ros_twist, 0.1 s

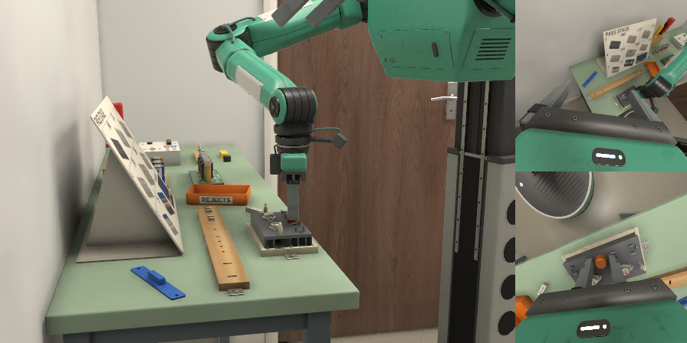R 481 66 59, 0 0 -100, 48 88 0, 31. L 613 310 422, 45 -61 -65, -80 -60 0, 110. Base. Camera 1067 1077 388, -44 -87 -21, -89 45 -1

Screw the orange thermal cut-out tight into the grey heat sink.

right_twist: {linear: {x: 0.002, y: -0.002, z: 0.002}, angular: {x: 0.02, y: -0.07, z: 1.72}}
right_gripper: {position: 0.031}
left_twist: {linear: {x: 0.000, y: 0.000, z: 0.000}, angular: {x: 0.00, y: 0.00, z: 0.00}}
left_gripper: {position: 0.110}
cmd_vel: {linear: {x: 0.000, y: 0.000}, angular: {z: 0.00}}
